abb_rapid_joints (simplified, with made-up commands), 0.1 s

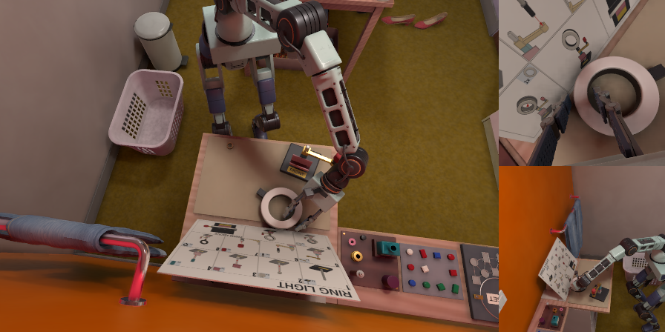R joints -21 66 -6 58 -37 55 101, 734 59 816, 29 -51 -81, -87 -50 -1, 45. Torso joints 319. Base. Camera 831 -93 1648, -35 5 -94, 20 98 -2
MoveAbsJ [-20.7,66.2,-5.9,57.6,-37.3,54.7,100.7], v10, fine, tool0;
g_MoveTo 45.1;
Set_torso [318.8];
Set_base [0.0,0.0,0.0];

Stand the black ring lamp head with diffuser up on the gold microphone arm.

MoveAbsJ [-20.7,66.1,-5.9,57.6,-37.3,54.8,100.6], v20, fine, tool0;
g_MoveTo 19.1;
Set_base [0.2,0.0,0.0];
